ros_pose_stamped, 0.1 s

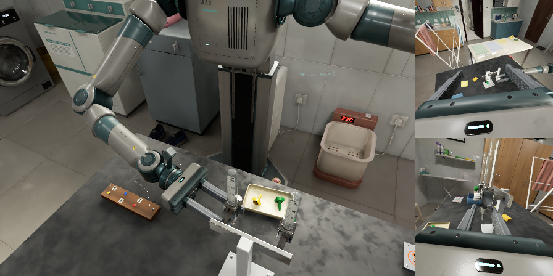R 592 197 946, 20 98 -7, 98 -20 0, 44. L 391 450 1381, 81 -41 -43, -40 -91 13, 128. Camera 895 314 1505, -64 -35 -68, -41 91 -7
right_pose: {position: {x: 0.5918, y: 0.1970, z: 0.9456}, orientation: {x: -0.567, y: -0.461, z: -0.529, w: 0.432}}
right_gripper: {position: 0.0436}
left_pose: {position: {x: 0.3909, y: 0.4500, z: 1.3811}, orientation: {x: 0.833, y: -0.140, z: 0.510, w: 0.161}}
left_gripper: {position: 0.1280}

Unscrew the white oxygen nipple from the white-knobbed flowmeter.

right_pose: {position: {x: 0.5918, y: 0.1961, z: 0.9454}, orientation: {x: -0.491, y: -0.542, z: -0.457, w: 0.507}}
left_pose: {position: {x: 0.3910, y: 0.4503, z: 1.3808}, orientation: {x: 0.833, y: -0.140, z: 0.511, w: 0.161}}
